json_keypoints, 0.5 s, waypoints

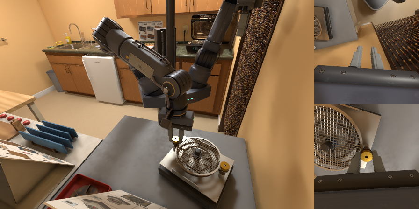R 535 -160 135, 0 0 -100, -54 -84 0, 25. L 362 159 442, 0 0 -100, -61 79 0, 20. Base. Camera 884 -286 539, -82 15 -56, 23 97 -6
{"right": {"points": [535.2, -160.0, 255.3, 547.6, -140.7, 135.3, 523.1, -178.7, 135.2]}, "left": {"points": [361.7, 158.8, 562.2, 350.1, 175.0, 442.3, 374.3, 143.7, 442.2]}, "base": [0.0, 0.0, 0.000]}

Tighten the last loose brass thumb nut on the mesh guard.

{"right": {"points": [535.1, -160.0, 255.1, 545.3, -161.0, 135.1, 525.4, -158.4, 135.1]}, "left": {"points": [362.6, 158.4, 562.3, 350.2, 174.5, 442.4, 374.3, 143.1, 442.2]}, "base": [0.0, -0.1, 0.000]}
